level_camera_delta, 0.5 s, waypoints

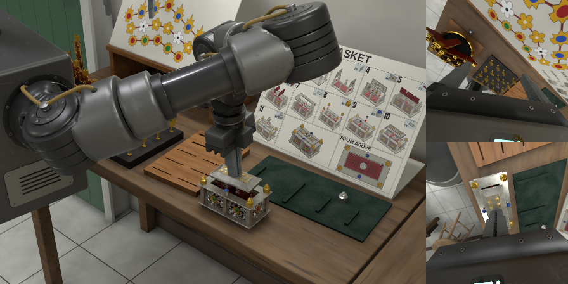R 50 677 992, 11 99 6, 62 -11 78, 3. L -221 501 1483, 0 100 0, 98 0 -20, 110. Base. Camera 788, 0 52 85, 100 -1 0

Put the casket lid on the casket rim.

R500513500500500500497 L500500500 B500500500
